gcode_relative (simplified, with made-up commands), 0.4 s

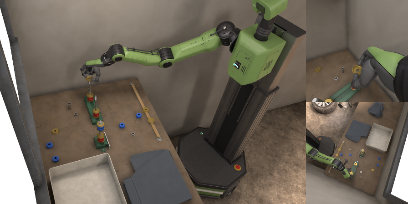R 712 -473 986, 40 14 -91, 35 -94 0, 18, tips 17 22 106, 17 67 108, 6 44 68, -10 41 60. Base. Camera 1287 566 2109, -49 -48 -73, -77 63 11

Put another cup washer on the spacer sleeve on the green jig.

G91 G1 X-1.0 Y-1.2 Z-10.7 A-0.8 B-0.1 C0.5 S15.9
